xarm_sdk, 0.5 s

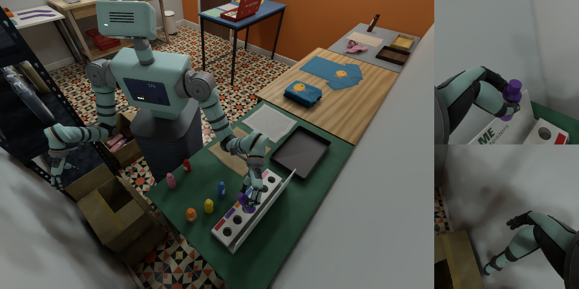R 467 -259 94, 0 0 -100, 100 0 0, 81, tips 13 -10 103, 18 89 104, 3 90 105. L 457 495 224, 55 -28 -79, -77 -54 -35, 29, tips 12 -18 104, 17 -59 105, 3 -60 105. Base. Camera 749 458 848, -63 -13 -77, -22 98 1
right.set_servo_cartesian([466.6, -259.0, 94.4, 180.0, -0.1, 90.0])
right.set_gripper_position(850)
right.move_thumb(12.6, -10.3, 103.3)
right.move_index(17.8, 89.0, 104.3)
right.move_middle(3.4, 89.6, 105.3)
left.set_servo_cartesian([456.9, 494.9, 224.4, -156.0, -30.7, -67.7])
left.set_gripper_position(305)
left.move_thumb(12.3, -17.8, 104.1)
left.move_index(16.7, -59.1, 104.9)
left.move_middle(2.7, -59.5, 105.0)
base.move(0.0, 0.0, 0.0)

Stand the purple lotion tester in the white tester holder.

right.set_servo_cartesian([466.7, -259.4, 94.1, 180.0, -0.1, 90.0])
left.set_servo_cartesian([454.7, 487.9, 178.5, -163.1, -44.7, -48.5])
left.set_gripper_position(147)
left.move_thumb(14.1, -43.8, 96.1)
left.move_index(16.6, -42.5, 100.0)
left.move_middle(3.3, -50.2, 102.0)
